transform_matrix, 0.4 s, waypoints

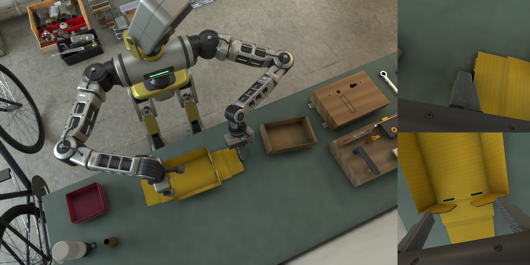R 471 -102 82, 0 14 -99, 100 1 0, 101. L 466 221 21, 58 1 -82, 1 -100 0, 0. Base. Camera 740 -31 1081, -38 10 -92, 33 94 -4
right matrix: -0.011 1.000 -0.002 0.471 0.990 0.011 0.140 -0.102 0.140 0.000 -0.990 0.082; gripper: 0.101
left matrix: 0.818 0.013 0.575 0.466 0.011 -1.000 0.007 0.221 0.575 0.000 -0.818 0.021; gripper: 0.000
base: 0.000 0.000 0.000

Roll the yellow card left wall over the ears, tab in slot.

right matrix: -0.008 1.000 -0.001 0.470 0.990 0.008 0.141 -0.103 0.141 0.000 -0.990 0.072
left matrix: 0.817 0.019 0.576 0.466 0.013 -1.000 0.013 0.221 0.576 -0.003 -0.818 0.021
